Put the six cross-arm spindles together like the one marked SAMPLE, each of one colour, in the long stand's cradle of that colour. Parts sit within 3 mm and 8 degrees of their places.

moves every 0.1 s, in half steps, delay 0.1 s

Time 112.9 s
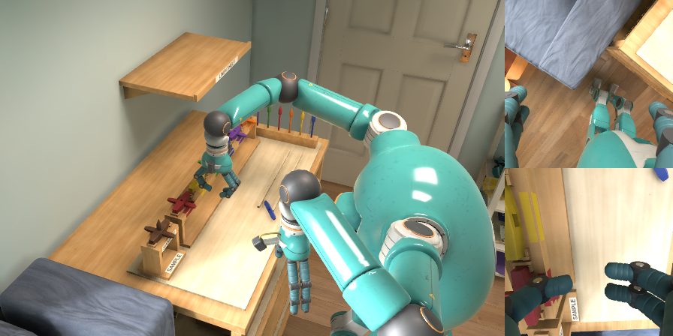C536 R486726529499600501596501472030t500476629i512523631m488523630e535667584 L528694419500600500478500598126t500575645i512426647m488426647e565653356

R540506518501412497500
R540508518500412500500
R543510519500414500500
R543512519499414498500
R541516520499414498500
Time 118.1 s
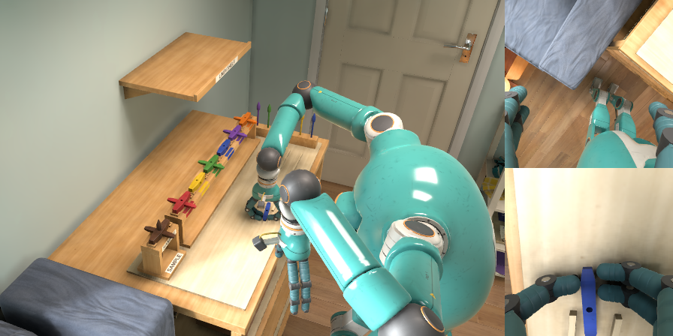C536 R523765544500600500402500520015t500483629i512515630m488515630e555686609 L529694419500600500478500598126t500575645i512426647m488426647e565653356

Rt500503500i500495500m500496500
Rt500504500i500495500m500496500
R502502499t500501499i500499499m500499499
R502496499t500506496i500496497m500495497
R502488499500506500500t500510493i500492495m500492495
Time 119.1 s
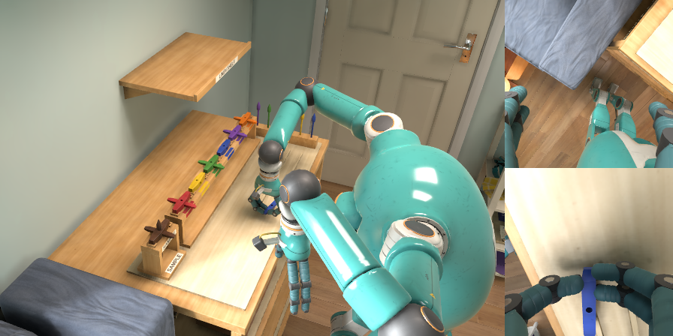C536 R525758545500600500419500559008t500486629i512511630m488512630e557683610 L529694419500600500478500598126t500575645i512426647m488426647e565653356

R510470518500582500500e522476516
R509470520500584500500e524478515
R508470523501584497500e524480515
R507472525501584497500e524480513
R507474527500584500500
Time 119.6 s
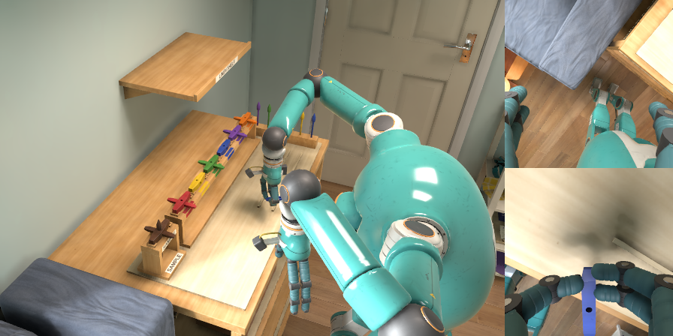C536 R527750551500600500485500599008t500486629i512511630m488512630e563677614 L529694419500600500478500598126t500575645i512426647m488426647e565653356

R505474528500584500500
R503474528502584499500
R502478529502584499500
R499478528500582500500
R498480530499582498500
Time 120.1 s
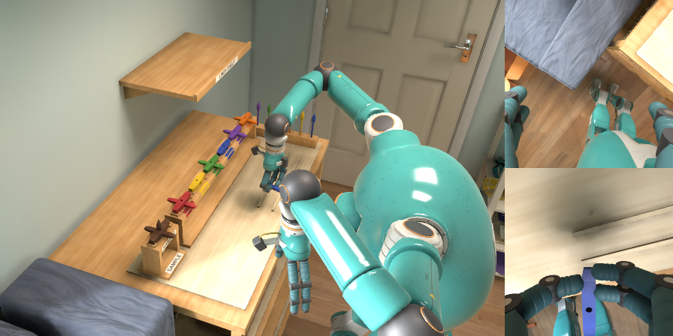C536 R528743559500600500560500580008t500486629i512511630m488512630e571673618 L529694419500600500478500598126t500575645i512426647m488426647e565653356

R497482533499584498500e525478506
R496484531502584499500
R494482532502584499500
R492484532500584500500
R491486535500584500500
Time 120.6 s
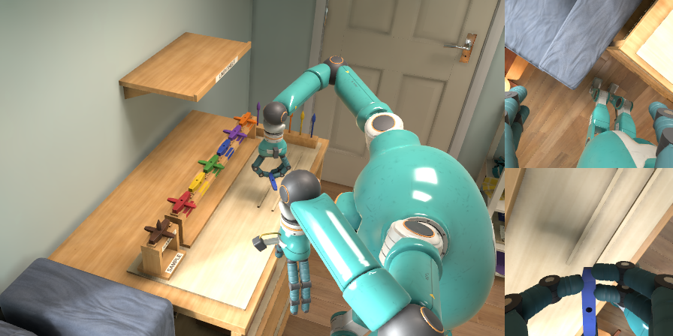C536 R527738567500600500599500514008t500486629i512511630m488512630e578668620 L529694419500600500478500598126t500575645i512426647m488426647e565653356

R489488536500582500500
R486490534500582500500
R485490535502584499500
R485492535501584497500
R482494534499584498500
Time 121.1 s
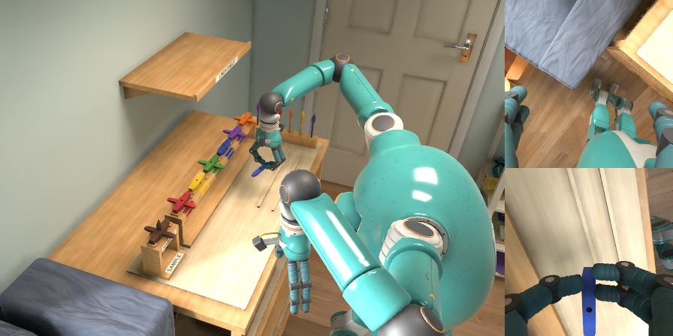C536 R524735577500600500579500439008t500486629i512511630m488512630e583666621 L529694419500600500478500598126t500575645i512426647m488426647e565653356

R480494534500584500500e505492502
R478496535500584500500e502492499
R476496534500582500500
R473498533502582499500
R474500528502580499500
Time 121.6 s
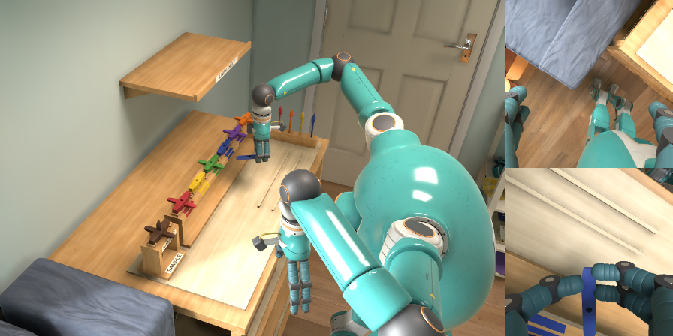C536 R518734587500600500512500401008t500486629i512511630m488512630e584666621 L529694419500600500478500598126t500575645i512426647m488426647e565653356

R477500521500562500500
R485500512500542500500
R493500505500522500500
hold
hold
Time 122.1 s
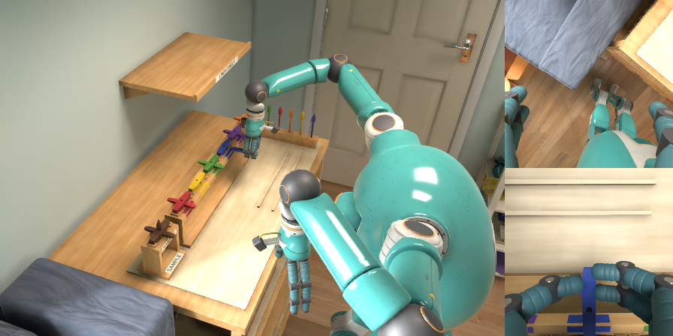C536 R514734591500600500470500405008t500486629i512511630m488512630e581667621 L529694419500600500478500598126t500575645i512426647m488426647e565653356

R492510503501500502500
R485518505503502503500
R479514507
R474504509
R470500512m500490494
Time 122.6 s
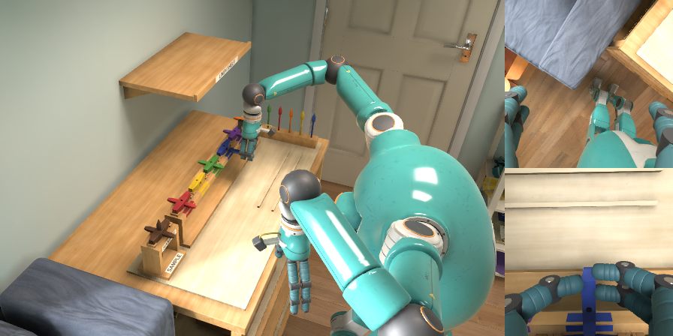C536 R510737592499600501469501405008t500486629i512511630m488512630e579668620 L529694419500600500478500598126t500575645i512426647m488426647e565653356

R467498514
R458500514
R451500517
R455500518e468504486
R467500514
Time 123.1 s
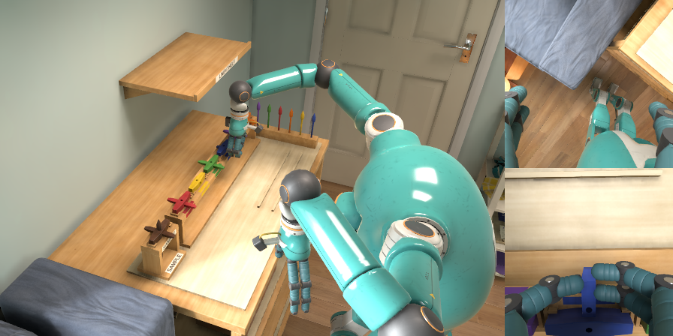C536 R498737596499600501469501405008t500486629i512510630m488512630e570671617 L528694419500600500478500598126t500575645i512426647m488426647e565653356

R481500507
hold
hold
hold
Rt500506497i500495498m500495497
Rt500499500i500499500m500499500
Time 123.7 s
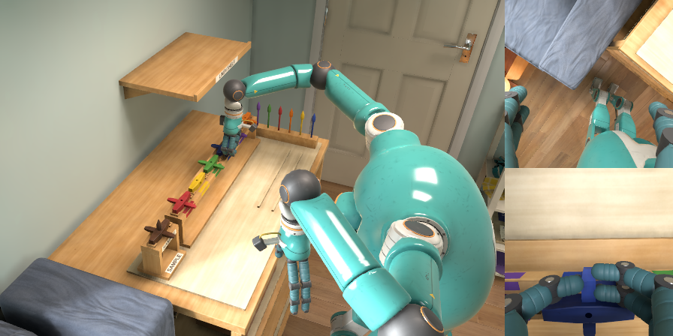C536 R496736597499600501469501405008t500486629i512510630m488512630e568671616 L529694419500600500478500598126t500575645i512426647m488426647e565653356

Rt500498500i500501500m500501500
Rt500497500i500503500m500503500
Rt500497500i500504500m500504500
Rt500495500i500507500m500506500
Rt500497500
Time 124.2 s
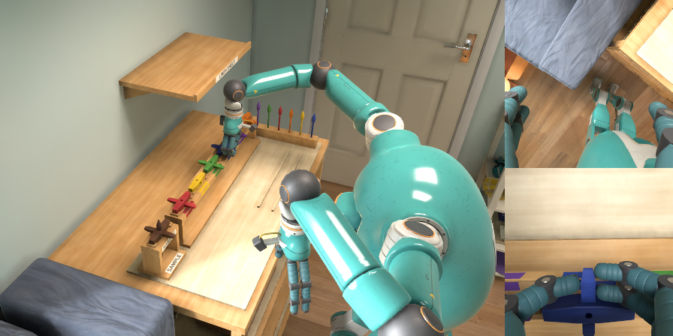C536 R496737597499600501469501405015t500482629i512514631m488515630e568671616 L529694419500600500478500598126t500575645i512426647m488426647e565653356

hold
hold
hold
R504494499t500499500i500502500m500502500
R509486497
R522474503499502503500m500501500
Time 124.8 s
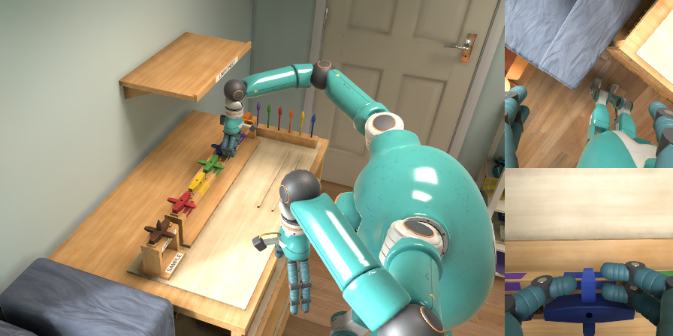C536 R497735597499600501469501405024t500479629i512520631m488520630e569670616 L528694419500600500478500598126t500575645i512426647m488426647e565653356

R541464513500502506500
R561462536503502509500
R576464560503502509500
R582470577503502508500
R581476586503502508500
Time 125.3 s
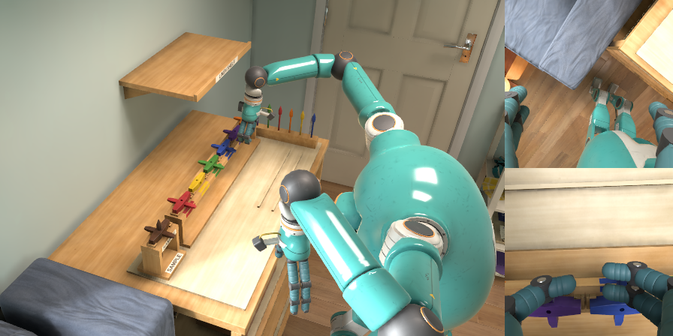C536 R511726607492600503467501406024t500479629i512521631m488521630e585664621 L529694419500600500478500598126t500575645i512426647m488426647e565653356

R579482593502502506500
R576484597502500506500
R572488598502500506500
R570492598502502506500
R569494601502502506500e559488488
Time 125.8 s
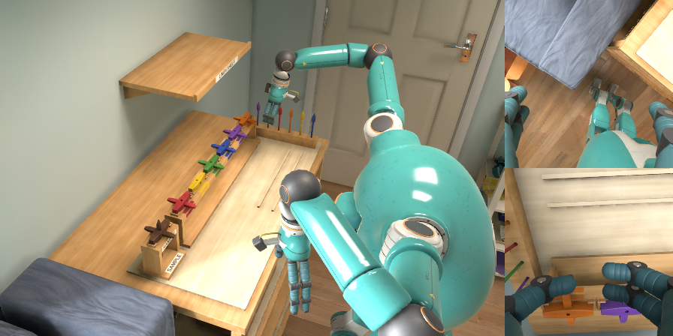C536 R532722633486599505466500406024t500479629i512521631m488520630e612656621 L529694419500600500478500598126t500575645i512426647m488426647e565653356

R568496604502502506500
R563500597502502506500
R555504585503502503500
R540504567503500503500
R525506542501500504500
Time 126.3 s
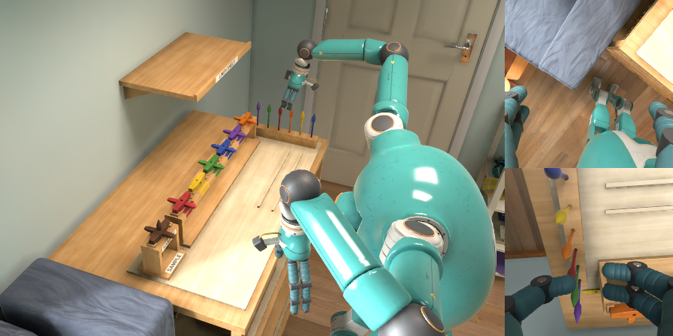C536 R549722658482598507465500406024t500479629i512521631m488520630e624654618 L529694419500600500478500598126t500575645i512426647m488426647e565653356

R514506523
hold
hold
hold
hold
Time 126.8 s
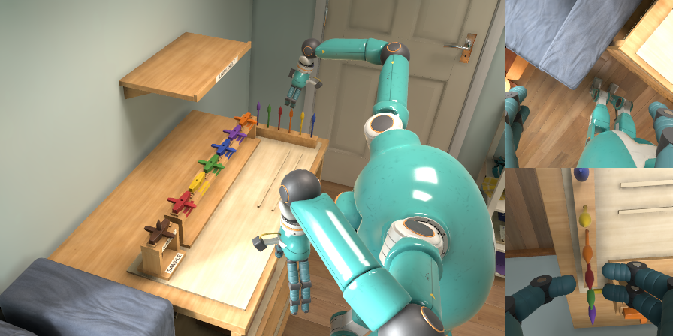C536 R551723662480598507465500406024t500479629i512521631m488520630e625654618 L529694419500600500478500598126t500575645i512426647m488426647e565653356

R503512501
R503528503
R503542501
R503548501502502499500t500504500i500496500m500496500
R503542501t500505500i500495500m500495500
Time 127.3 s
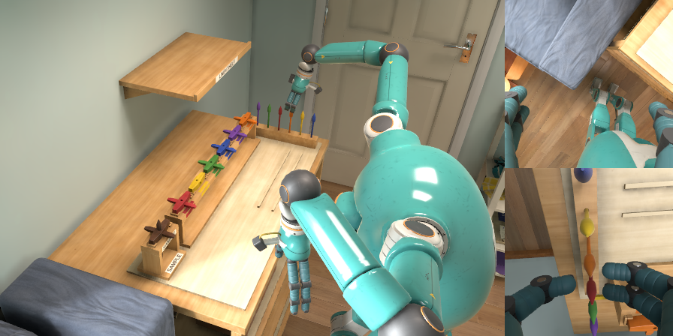C536 R552729663481598507465500406024t500479629i512520631m488520630e624654618 L529694419500600500478500598126t500575645i512426647m488426647e565653356

R502534499i500495500m500495500
R500518500t500503500i500495500m500495500
R500506500t500502500i500495500m500495500
Rt500503500i500495500m500495500
Rt500503500i500495500m500495500
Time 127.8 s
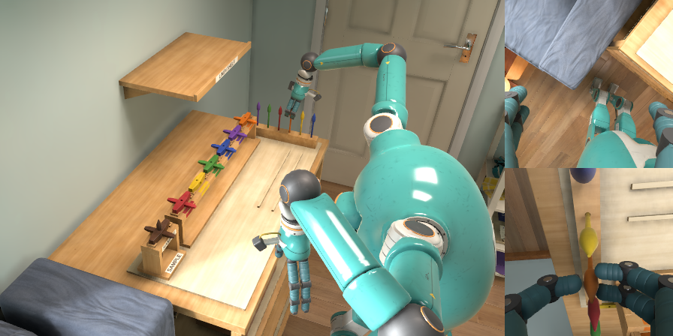C536 R552735663481598508464500407011t500485629i512513631m488513630e623654619 L529694419500600500478500598126t500575645i512426647m488426647e565653356

Rt500504500i500495500m500495500
Rt500499500i500499500m500499500
R500490500t500502498i500498498m500498498
R500476500t500505496i500495497m500496497e510504499
R500458500t500508495i500494496m500494496
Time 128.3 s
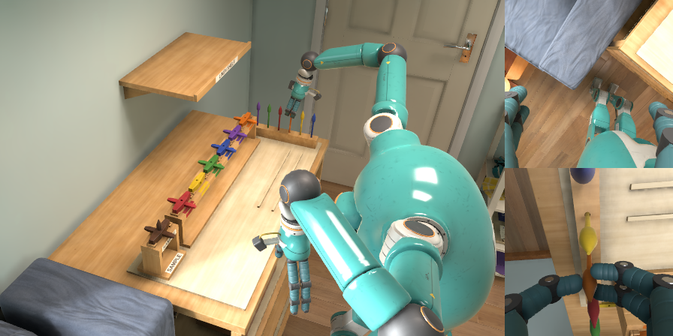C536 R552734663481598508464500407006t500486629i512510631m488510630e623654619 L528694419500600500478500598126t500575645i512426647m488426647e565653356

R500446500m500495497
R497444497497498499500t500508496i500494497m500494497
R490452491495498498500t500507497
R474444479494500496500i500496499m500493497
R457426468494500494500t500507497m500492496
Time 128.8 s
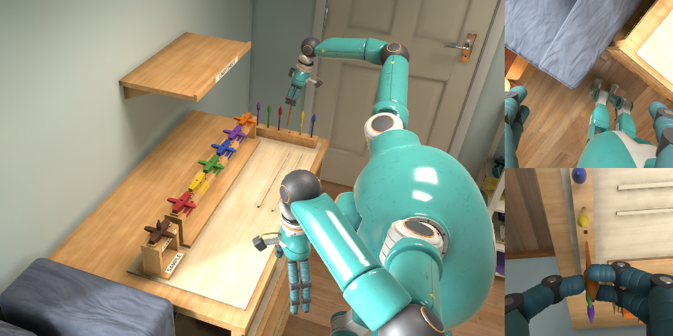C536 R551720661482598505465499407002t500489628i512507629m488510630e625654618 L529694419500600500478500598126t500575645i512426647m488426647e565653356

R434418463494498494500
R414420464495498493500
R395434473495500493500
R381454486494500496500
R383480498497500497500
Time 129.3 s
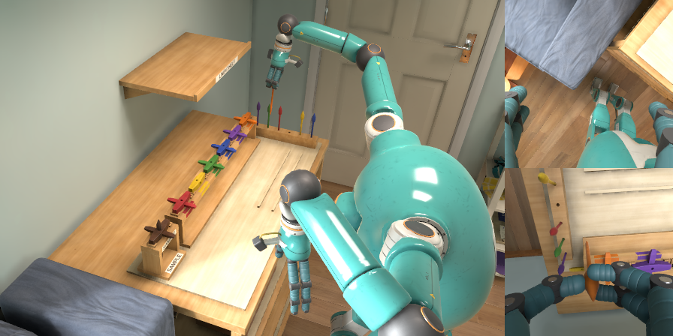C536 R529700653488599500465496407002t500489629i512507629m488510631e606657622 L529694419500600500478500598126t500575645i512426647m488426647e565653356

R393500508497500497500e361520478
R419510511e389508473
R450510509
R477508508502500499500i500496499m500491495
R493500505
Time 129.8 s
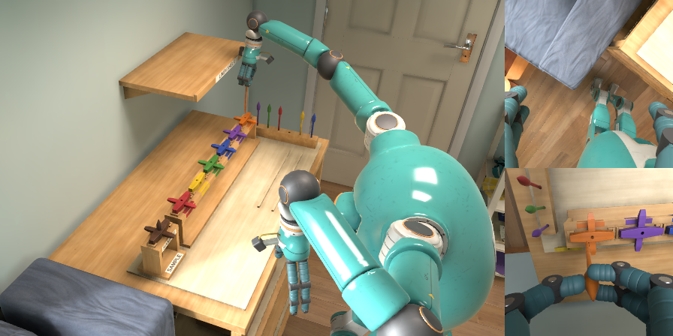C536 R507700654490599498465494407002t500489629i512507629m488510631e574662617 L528694419500600500478500598126t500575645i512426647m488426647e565653356

hold
hold
R501502491502500499500
R502504482
R504504480502500499500
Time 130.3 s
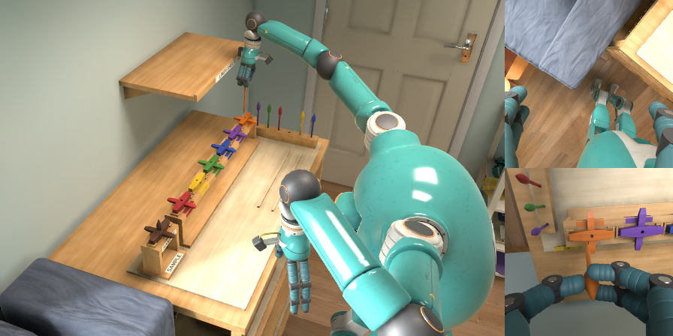C536 R506700653490600499465495407002t500489629i512506630m488509631e573662617 L528694419500600500478500598126t500575645i512426647m488426647e565653356

R504504480501500497500
R504508486
R502512495
R500516500
R498516501
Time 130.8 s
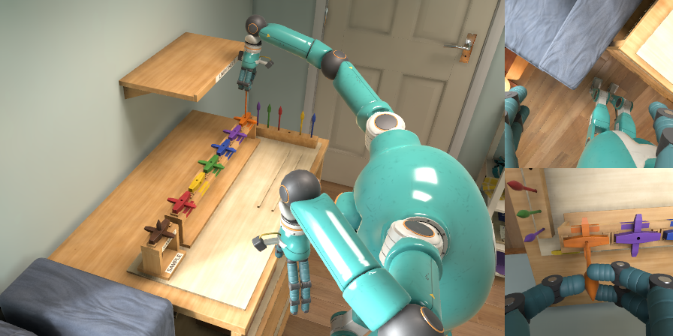C536 R507703650491600499465496407002t500489629i512506630m488509631e578663619 L529694419500600500478500598126t500575645i512426647m488426647e565653356

R500510500
hold
hold
hold
R500514500i500497499m500490494
R500532500
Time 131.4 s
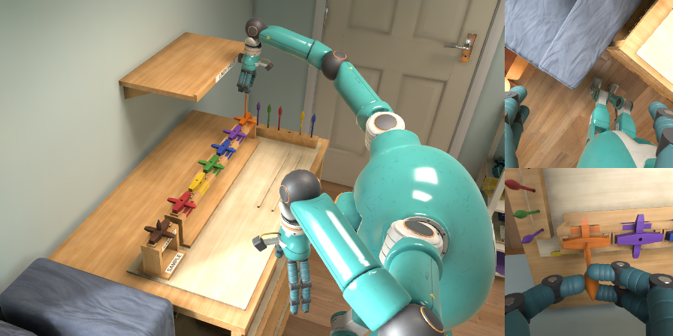C536 R507705650491600499465496407002t500489629i512506630m488509631e578664619 L529694419500600500478500598126t500575645i512426647m488426647e565653356

R500552500t500506497i500498500m500491495
R499568503t500505497i500499500m500492495
R498582501
R500586500i500499501
R500570500
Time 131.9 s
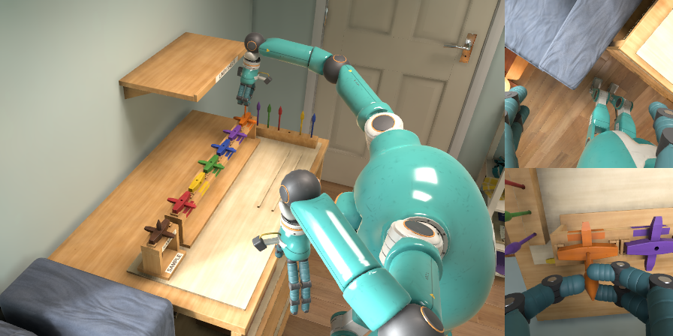C536 R507720650492600499465496406002t500489629i512506630m488509631e580668621 L529694419500600500478500598126t500575645i512426647m488426647e565653356

R500544500
R500522500
hold
hold
hold
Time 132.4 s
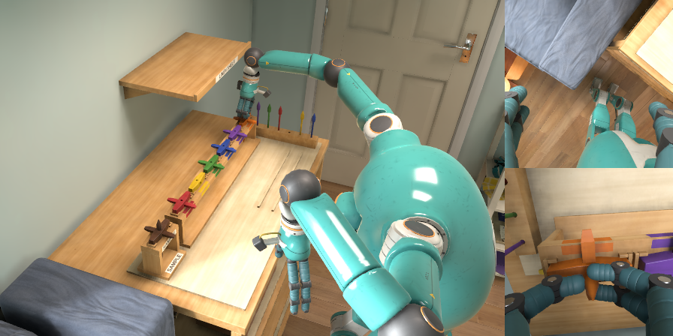C536 R507731650491600499465496406002t500489629i512506630m488509631e581671621 L529694419500600500478500598126t500575645i512426647m488426647e565653356

Rt500502499m500496498
Rt500501500i500499500m500499500
Rt500498500i500502500m500502500
Rt500497500i500503500m500503500
Rt500496500i500505500m500504500
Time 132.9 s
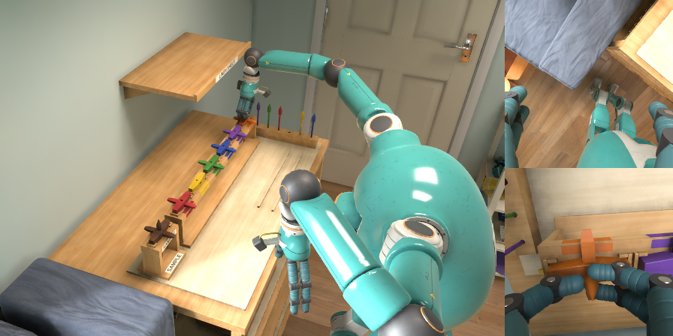C536 R507731650491600499465496406005t500487629i512507631m488511631e581671621 L529694419500600500478500598126t500575645i512426647m488426647e565653356

Rt500492500i500512500m500508500
Rt500493500i500513500m500509499
Ri500509500
Ri500504500m500503500
Rm500501500
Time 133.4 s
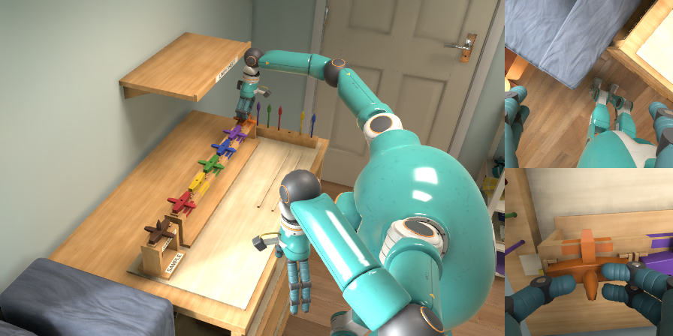C536 R507731650491600499465496406024t500479629i512520631m488520630e581671621 L529694419500600500478500598126t500575645i512426647m488426647e565653356

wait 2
R500492500
R500478500
R503462503503500501500
R507452508503500503500
R521456529505500507500
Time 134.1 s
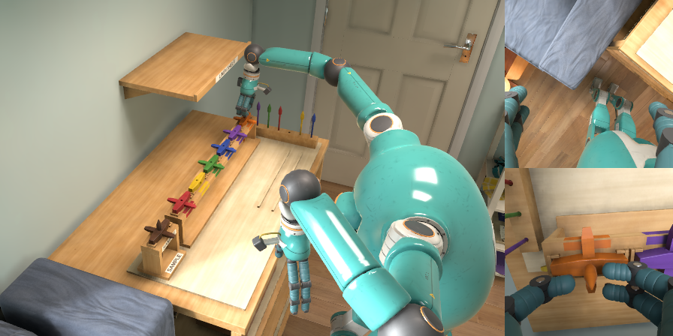C536 R507726650491600500465497406025t500478629i512521631m488521631e582670621 L528694419500600500478500598126t500575645i512426647m488426647e565653356

R538468561508500510500
R548488585508500510500
R550506595508502510500
R538514580505502509500
R525516553504500505500
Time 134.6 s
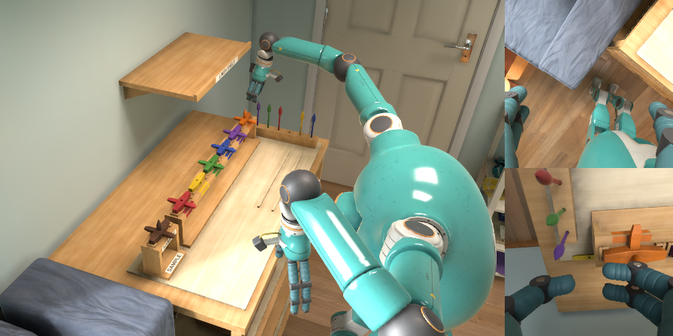C536 R517720667483598506465499406025t500478629i512521631m488521631e589667623 L529694419500600500478500598126t500575645i512426647m488426647e565653356

R511512526503500503500
R505506509
hold
R500500500
hold
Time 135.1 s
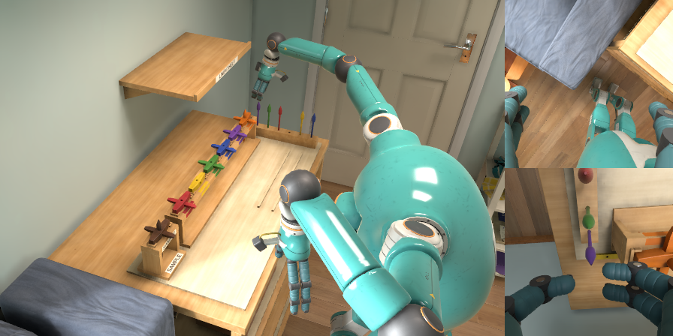C536 R521723675480598508464500407025t500478629i512521631m488521631e590668623 L529694419500600500478500598126t500575645i512426647m488426647e565653356

R500506500
R499518498
R501532497
R502544499
R502544499t500506500i500495500m500495500
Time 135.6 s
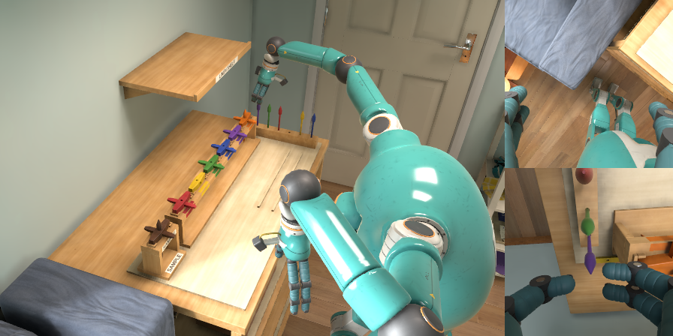C536 R521728674480598508464500407025t500478629i512521631m488521631e591669624 L529694419500600500478500598126t500575645i512426647m488426647e565653356

R500538500
R500524500i500495500m500495500
R500510500t500503500i500495500m500495500
R500502500t500502500i500495500m500495500
Rt500503500i500495500m500495500
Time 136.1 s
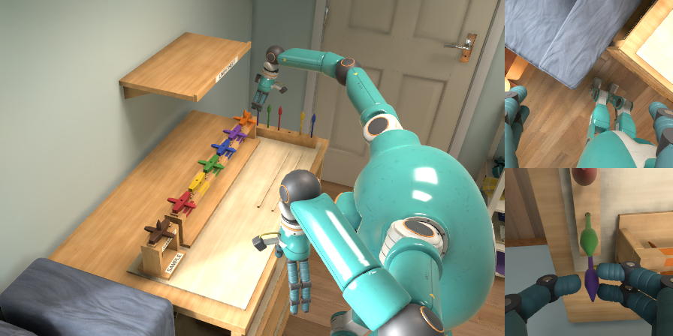C536 R521735674480598508465500407012t500485630i512514631m488513631e591671624 L529694419500600500478500598126t500575645i512426647m488426647e565653356

Rt500503500i500495500m500495500
Rt500504500i500495500m500495500
R500496500t500499500i500495500m500501500
R500484500i500495500m500501499
R500466500t500503498i500499499m500497498
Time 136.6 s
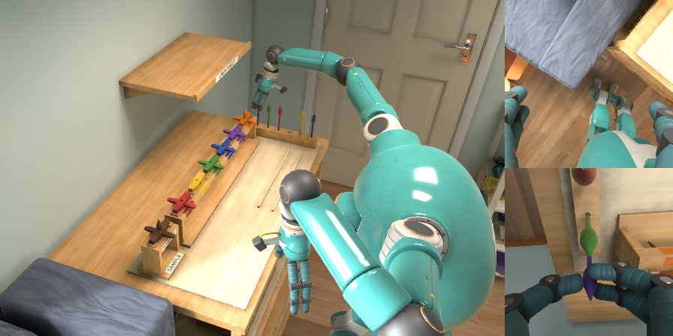C536 R521734674480598508465500406006t500486630i512507631m488511631e591671624 L529694419500600500478500598126t500575645i512426647m488426647e565653356

R500448500t500506496i500498497m500494497
R501434496499500498500t500506497i500499498
R505426483497500497500i500498499m500494498
R505420466497500497500
R501412441496500495500t500505498m500493497
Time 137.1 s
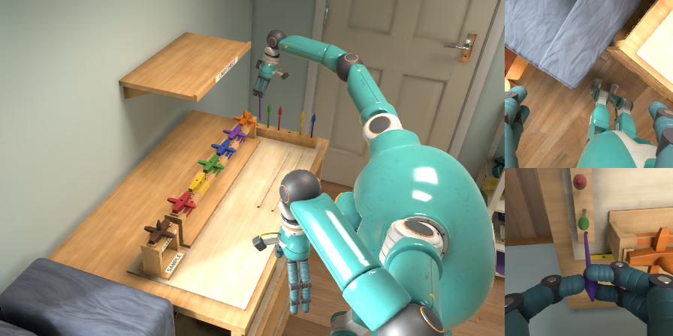C536 R521718672481598506464499407003t500488629i512505629m488510631e591667623 L528694419500600500478500598126t500575645i512426647m488426647e565653356

R493410418494498494500
R477422404494498494500t500506497i500498499m500492496
R460442395494500494500t500507497e476484491
R441470391493500492500t500507496i500497499m500491495
R429492398494500494500t500507496m500490495
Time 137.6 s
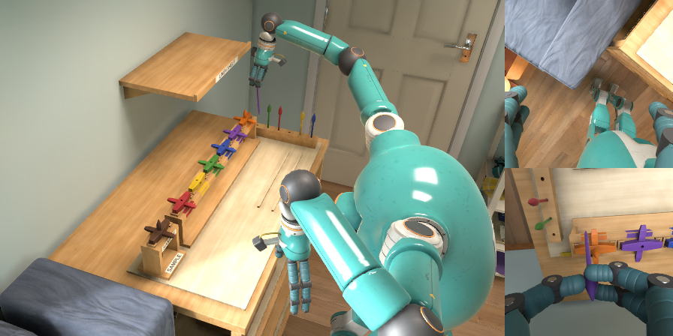C536 R515698648486599502464497407001t500489629i512504629m488510631e592661622 L529694419500600500478500598126t500575645i512426647m488426647e565653356

R424510416494500496500t500508496m500489494
R430518438495500498500
R447516463
R467510484497500499500
R486504496i500500501
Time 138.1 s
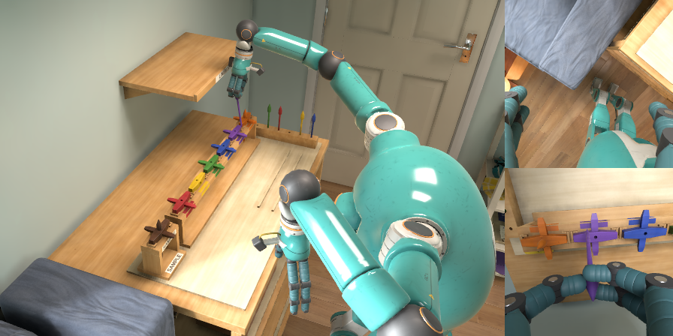C536 R498700630490599499464495407000t500489629i512503628m488510631e576663618 L528694419500600500478500598126t500575645i512426647m488426647e565653356

R496502499
hold
Rm500488493
R501500497501498504500
R503500490506500511500
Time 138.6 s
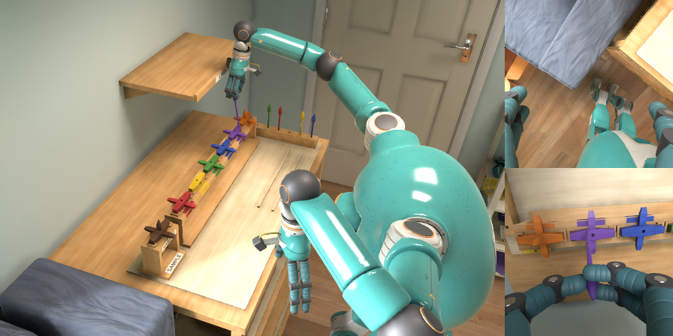C536 R497701630490599498464495407000t500489629i512503629m488510631e573663617 L529694419500600500478500598126t500575645i512426647m488426647e565653356

R503500484510500516500
R504502480511500519500
R504504482510500518500
R502508489i500501502m500487492
R499510496
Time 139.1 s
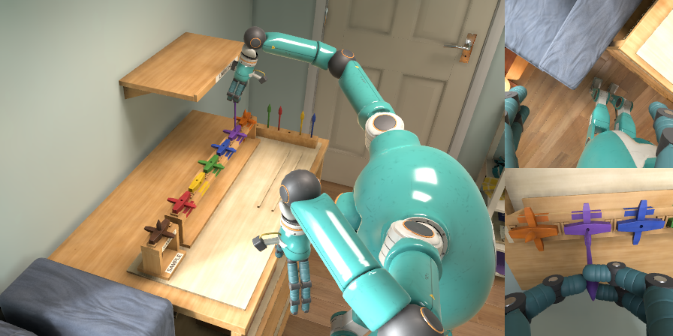C536 R497701626475597507465498406000t500489629i512503629m488510631e584662621 L529694419500600500478500598126t500575645i512426647m488426647e565653356

R498516501
R500516500
hold
R500502500
hold
hold
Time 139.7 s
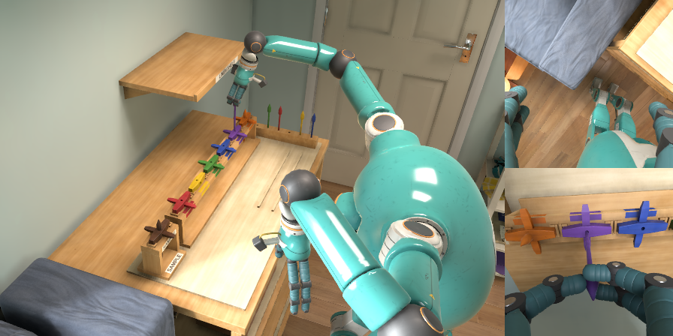C536 R497704626476597507465498406000t500489629i512503629m488510631e585663621 L529694419500600500478500598126t500575645i512426647m488426647e565653356

R500514500
R500532500
R501552502
R499566503501500502500
R498582501i500502502m500487491
